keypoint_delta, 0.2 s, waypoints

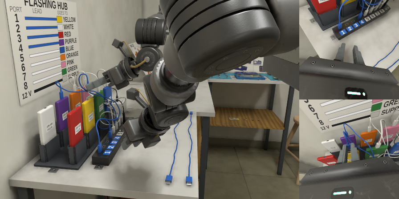R -184 189 818, -89 43 14, 16 0 99, 11. L -53 316 664, -44 70 56, 80 3 59, 25. Base. Camera 394, 0 28 96, 100 0 0

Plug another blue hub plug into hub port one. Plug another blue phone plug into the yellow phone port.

R500500501502500509498500487 L495485492533522485526522495 B500500500
